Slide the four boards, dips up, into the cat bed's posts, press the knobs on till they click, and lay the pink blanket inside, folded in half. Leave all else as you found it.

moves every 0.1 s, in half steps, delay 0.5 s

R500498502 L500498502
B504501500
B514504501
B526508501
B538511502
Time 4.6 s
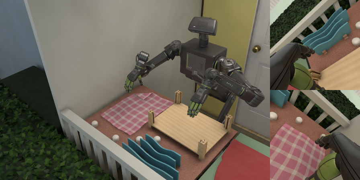C535 R484766630501600500427501432096t515488623i521606624m504606625r487607622l472604602e498773698 L573753551500600501574499568096t515512623i521394624m504394625r487393622l472396602e657742557

B547514502
B550515503
B549515503
B544513502
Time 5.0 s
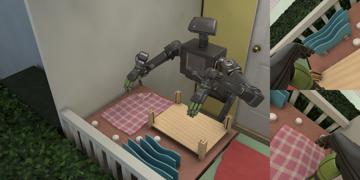C535 R482765627500600500427500432096t515488623i521606624m504606625r487607622l472604602e495773693 L571752547500600500574500568096t515512623i521394624m504394625r487393622l472396602e654742552

L507492510 B536510502
B524507501
B511504501
hold
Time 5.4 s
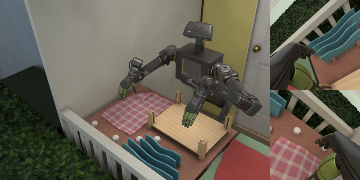C535 R470766605501600501427501431096t515488623i521606624m504606625r487607622l472604602e484773674 L560753526501600501573499568096t515512623i521394624m504394625r487393622l472396602e644742533

hold
hold
hold
hold
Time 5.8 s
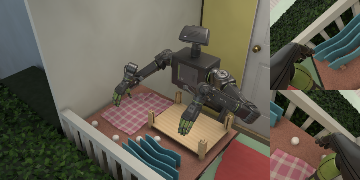C535 R465766594501600501428501431096t515488623i521606624m504606625r487607622l472604602e478773663 L554753515501600501573499569096t515512623i521394624m504394625r487393622l472396602e639742523

hold
hold
hold
hold
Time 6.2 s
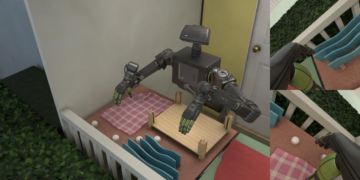C535 R466765596501600500428501431096t515488623i521606624m504606625r487607622l472604602e478773663 L555752517500600501573499569096t515512623i521394624m504394625r487393622l472396602e639742524

hold
hold
Li501500500r500516501l500505502
Li502500500m501500500r500543492l502529507
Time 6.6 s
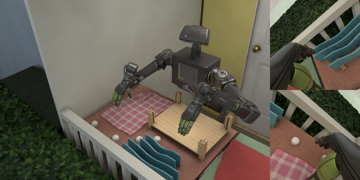C535 R465766595501600500428501431096t515488623i521606624m504606625r487607622l472604602e478773663 L555753516500600501573499569096t515512623i521394624m504394625r487393622l472396602e639742523

Li502500500m502500500r502562465l506558491
Lr503548448l507558463
Ll505532455
Lr501503480l501507467
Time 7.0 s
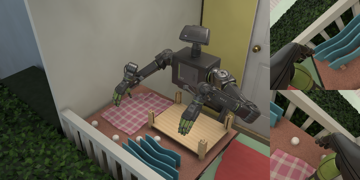C535 R465766595501600500428501431096t515488623i521606624m504606625r487607622l472604602e478773663 L555753516500600501573499569096t515512623i521394624m504394625r488397622l472397603e639742523

Lr500500495
L500498502t500497501i501504501m500504500r500499496l500500495
L490504503t500488501i501515501m500512500
L474510504m500512500
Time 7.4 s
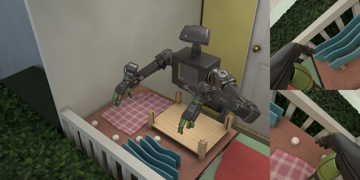C535 R465766595501600500428501431096t515488623i521606624m504606625r487607622l472604602e478773663 L555753516500600501573499569096t515512623i523394624m506394625r490461574l479462573e639742523

L452522506500498500500t500488500i500511500m500512500r500500499
L434532507t500489500i500511500m500512500
L422544508498498500500t500487500i500512500m500512500
L418550508498496500500t500487500i500511500m500512500
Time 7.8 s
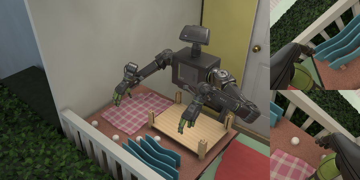C535 R465766595501600500428501431096t515488623i521606624m504606625r487607622l472604602e478773663 L554753516500600501573499569094t515508624i524401626m506399625r490460567l478461560e638742523

L424560508t500489500i500512500m500512500
L436574507t500490500i500505500m500511500
L456584505t500492500i500506500m500505500
L474592504t500497500m500504500
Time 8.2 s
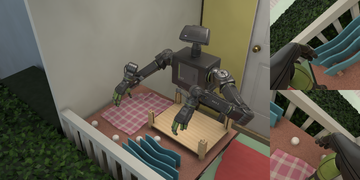C535 R465766595501600500428501431096t515488623i521606624m504606625r487607622l472604602e478773663 L541760517501600501572499569061t515492624i524418626m506415625r490460566l478461560e627745522

L488592503t500501500i500501500m500501500e505540510
L496586502t500494499i499504499m500505499r500500499l500500499e513530507
L502568502t500498500i499500500m501501500l501500500e511526507
L502546502t500493499i499504499m500503499e508520505
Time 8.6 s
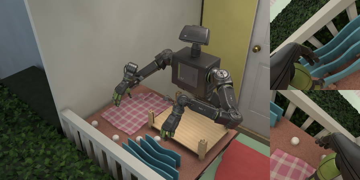C535 R465766595501600500428501431096t515488623i521606624m504606625r487607622l472604602e478773663 L528774518501600501571499570039t515480624i524427626m506427625r490460566l478461560e617751523

L502522502t500501500i500499500m500498500l500500501
hold
hold
hold
